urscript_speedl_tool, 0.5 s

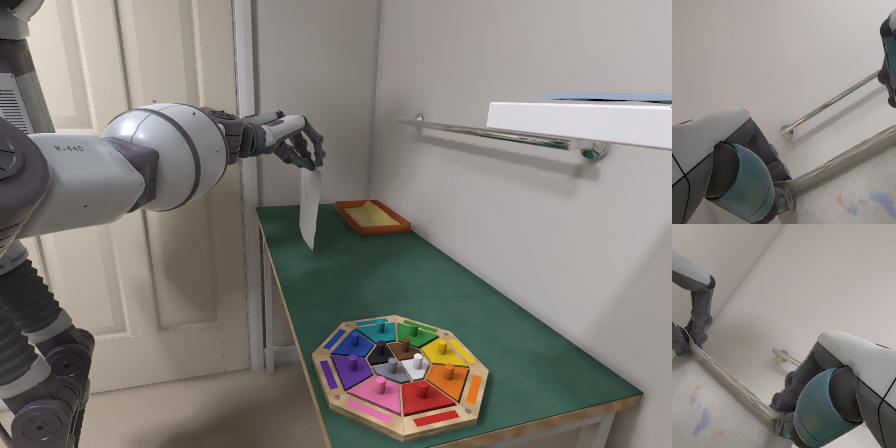R -55 140 895, 53 68 51, 50 -73 46, 0, tips 20 49 153, 35 57 153, 6 64 156. L -112 138 1075, 72 68 12, -67 73 -12, 0, tips 21 -49 154, 27 -66 156, 6 -57 153. Base. Camera 1128, 1 31 95, 100 -3 0

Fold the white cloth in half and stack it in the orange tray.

speedl(in_tool([-0.009, 0.048, -0.005, 0.16, -0.03, 0.02]), a=5) # right
rq_move(255) # right
set_thumb([0.000, 0.000, 0.000]) # right
set_index([0.000, 0.000, 0.000]) # right
set_middle([0.000, 0.000, 0.000]) # right
speedl(in_tool([-0.008, -0.048, -0.004, -0.16, -0.02, -0.02]), a=5) # left
rq_move(255) # left
set_thumb([0.000, 0.000, 0.000]) # left
set_index([0.000, 0.000, 0.000]) # left
set_middle([0.000, 0.000, 0.000]) # left
set_base([0.000, 0.000, 0.000])
